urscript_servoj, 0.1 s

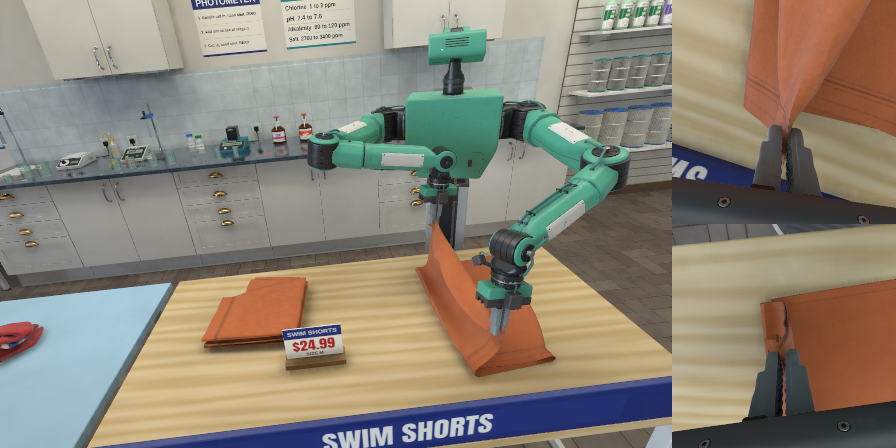R joints 91 21 -100 130 -97 87 -97, 362 -37 202, 5 -8 -100, -44 89 -9, 4. L joints 83 21 -101 65 84 -66 73, 761 130 115, 19 -5 -98, -44 89 -13, 5. Torso joints 705. Base. Camera 1474 -4 741, -85 -29 -44, -29 95 -8
servoj([1.5827, 0.3597, -1.7521, 2.2694, -1.7004, 1.5184, -1.6850]) # right
rq_move(245) # right
servoj([1.4510, 0.3695, -1.7565, 1.1303, 1.4586, -1.1465, 1.2800]) # left
rq_move(243) # left
set_torso([0.705])
set_base([0.000, 0.000, 0.0000])

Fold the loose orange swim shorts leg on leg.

servoj([1.5575, 0.2598, -1.7883, 2.2358, -1.7387, 1.5395, -1.6131]) # right
rq_move(255) # right
servoj([1.4337, 0.4295, -1.7568, 1.1859, 1.4648, -1.0665, 1.2795]) # left
rq_move(250) # left
set_base([0.000, 0.000, -0.0002])
